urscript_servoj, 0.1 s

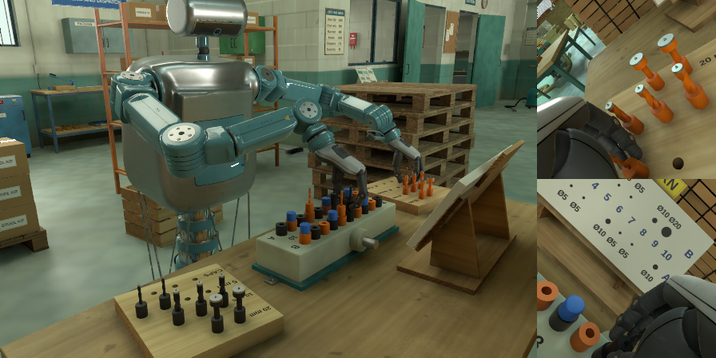R joints 78 14 -69 88 33 -84 63, 601 -23 917, 3 2 -100, 100 4 4, 9, tips 14 35 124, 25 59 125, 6 60 125. L joints 48 75 -50 101 50 -53 47, 524 457 848, 0 0 -100, -97 -24 0, 18, tips 16 -29 124, 24 -62 125, 6 -63 125. Torso joints 257. Base. Camera 1075 -812 1238, -65 71 -28, 74 67 -2
servoj([1.3570, 0.2463, -1.2056, 1.5334, 0.5803, -1.4741, 1.0909]) # right
rq_move(231) # right
set_thumb([0.014, 0.035, 0.124]) # right
set_index([0.025, 0.059, 0.125]) # right
set_middle([0.006, 0.060, 0.125]) # right
servoj([0.8325, 1.3116, -0.8717, 1.7616, 0.8784, -0.9295, 0.8116]) # left
rq_move(206) # left
set_thumb([0.016, -0.029, 0.124]) # left
set_index([0.024, -0.062, 0.125]) # left
set_middle([0.006, -0.063, 0.125]) # left
set_torso([0.257])
set_base([0.000, 0.000, 0.0000])

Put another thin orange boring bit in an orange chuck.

servoj([1.3421, 0.2437, -1.2159, 1.5186, 0.5727, -1.4577, 1.0927]) # right
rq_move(255) # right
set_thumb([0.018, 0.061, 0.113]) # right
set_index([0.022, 0.046, 0.120]) # right
set_middle([0.006, 0.048, 0.119]) # right
servoj([0.8350, 1.3076, -0.8714, 1.7563, 0.8805, -0.9312, 0.8069]) # left
rq_move(216) # left
set_thumb([0.015, -0.032, 0.124]) # left
set_index([0.024, -0.061, 0.125]) # left
set_middle([0.006, -0.061, 0.125]) # left
set_base([0.000, 0.000, 0.0004])
